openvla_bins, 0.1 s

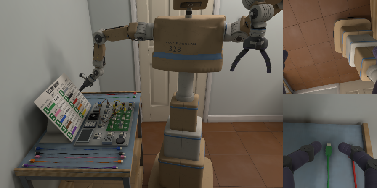R -485 -18 1683, -72 60 34, 5 -44 89, 24, tips 0 -21 146, 0 21 147. L 482 -110 966, 5 89 45, -96 -8 26, 126, tips 0 75 146, 0 -74 147. Base. Camera 772, -5 -89 -45

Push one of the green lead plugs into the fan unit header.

127 130 129 128 128 128 49 128 128 128 128 128 128 128 128 128 128 128 128 255 128 128 128 128 128 128 128 128 128
